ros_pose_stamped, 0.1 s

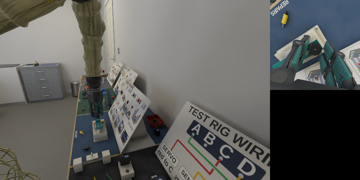R 624 -120 96, 0 -1 -100, 93 38 -1, 34. Camera 356 -850 520, 58 74 -34, 79 -61 1
pose: {position: {x: 0.6238, y: -0.1197, z: 0.0958}, orientation: {x: -0.558, y: -0.830, z: 0.004, w: 0.000}}
gripper: {position: 0.0345}

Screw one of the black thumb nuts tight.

pose: {position: {x: 0.6245, y: -0.1181, z: 0.0966}, orientation: {x: -0.353, y: -0.936, z: 0.005, w: 0.003}}
